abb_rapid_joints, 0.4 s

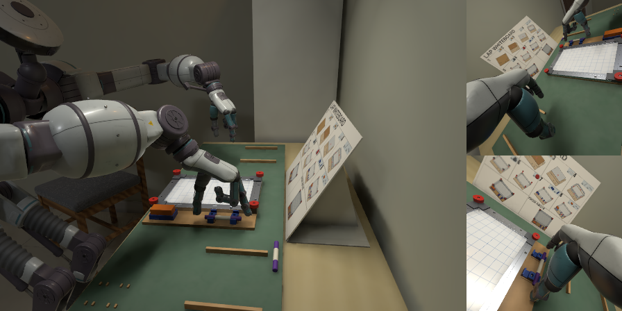R joints 132 53 -100 114 56 -67 69, 777 -179 839, 1 0 -100, 100 3 1, 77, tips 21 -7 153, 22 124 154, 9 56 85. L joints 136 69 -96 116 90 -55 8, 704 261 906, -1 0 -100, -77 64 0, 49, tips 21 -11 153, 22 -106 155, 9 -54 92. Torso joints 278. Base. Camera 933 -871 1242, -16 93 -34, 99 16 -4
T_ROB_R: MoveAbsJ [131.9,52.6,-100.2,114.2,55.8,-66.9,69.0], vmax, fine, tool0;
T_ROB_R: g_MoveTo 76.8;
T_ROB_R: Set_thumb [21.2,-7.2,153.1];
T_ROB_R: Set_index [21.6,124.3,154.5];
T_ROB_R: Set_middle [8.6,55.8,85.3];
T_ROB_L: MoveAbsJ [135.9,69.4,-96.0,115.9,89.9,-54.6,8.1], vmax, fine, tool0;
T_ROB_L: g_MoveTo 48.8;
T_ROB_L: Set_thumb [21.5,-10.5,153.1];
T_ROB_L: Set_index [21.5,-105.5,154.6];
T_ROB_L: Set_middle [8.6,-54.1,92.5];
Set_torso [278.4];
Set_base [0.0,0.0,0.0];

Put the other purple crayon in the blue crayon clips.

T_ROB_R: MoveAbsJ [134.0,55.0,-101.5,104.3,75.0,-51.1,31.4], vmax, fine, tool0;
T_ROB_R: g_MoveTo 73.3;
T_ROB_R: Set_thumb [21.3,-7.3,153.1];
T_ROB_R: Set_index [21.6,122.6,154.3];
T_ROB_R: Set_middle [8.6,54.2,92.6];
T_ROB_L: MoveAbsJ [136.4,69.4,-97.1,115.8,89.9,-54.0,8.1], vmax, fine, tool0;
T_ROB_L: Set_thumb [21.7,-10.7,153.2];
T_ROB_L: Set_index [21.5,-105.9,154.6];
Set_torso [281.3];
